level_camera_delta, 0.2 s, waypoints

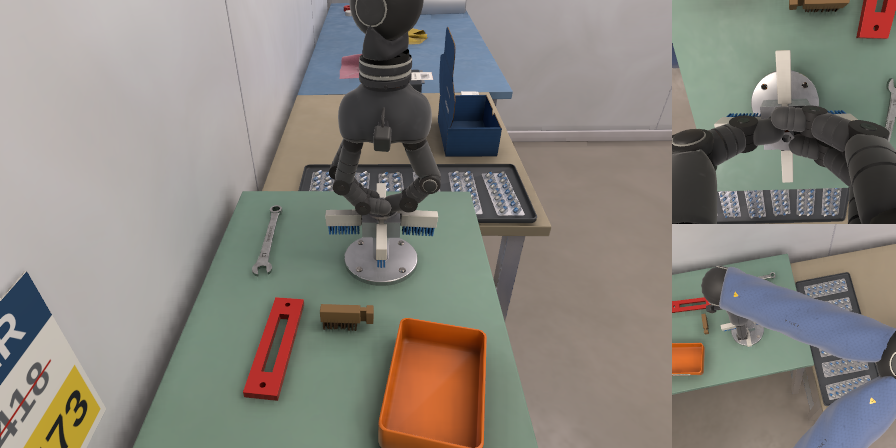R 46 378 543, 0 100 0, -99 0 17, 0, tips 0 -12 160, 15 -2 157, -15 16 162. Base. Camera 1360, -3 59 80, 100 5 0

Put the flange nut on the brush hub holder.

R499500501500498500500t500498500i500503500m500503500 B500500500
